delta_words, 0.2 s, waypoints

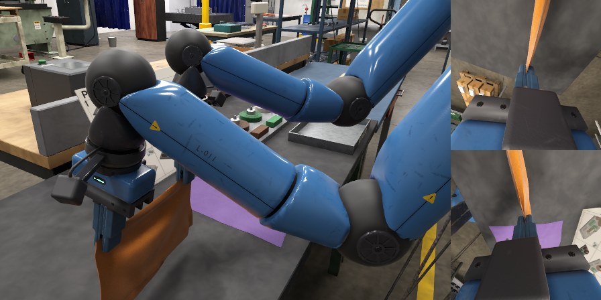R -67 312 576, -4 100 -1, -91 -4 42, 4. L -155 313 389, -19 98 4, 89 19 -42, 3. Base. Camera 487, 1 41 91, 100 -2 0

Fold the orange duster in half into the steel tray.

R left 8 up 13 away 15 ccw 8 tipleft 3 close 4 L right 18 up 12 away 5 tipaway 3 ccw 8 tipleft 3 open 2 B500500500
